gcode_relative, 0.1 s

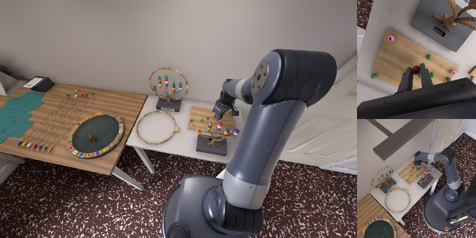R 498 24 118, -1 0 -100, -73 68 1, 19. Base. Camera 13 168 714, 58 12 -81, 20 -98 0

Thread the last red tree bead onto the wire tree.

G91 G1 X-10.0 Y15.3 Z13.9 A-0.1 B0.0 C3.5 S9.1
